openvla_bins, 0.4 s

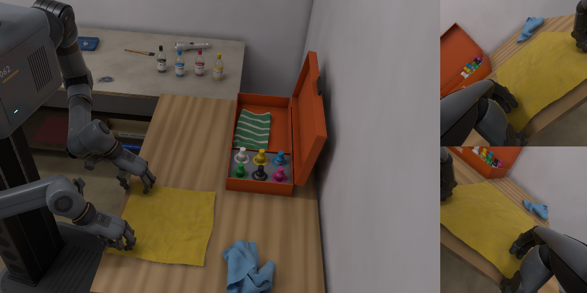R -290 267 1188, -3 73 68, 99 10 -6, 47, tips 17 15 123, 26 78 124, 6 78 125, -13 40 67. L -265 129 1344, -3 73 68, -99 -10 6, 46, tips 17 -15 123, 26 -78 124, 6 -78 124, -13 -40 67. Base. Camera 1027, 4 -74 -67

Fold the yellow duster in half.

128 129 129 128 128 128 125 128 128 128 128 128 128 128 128 128 128 128 128 128 128 128 128 128 128 127 128 128 128 128 127 129 128 127 128 128 128 128 128 128 128
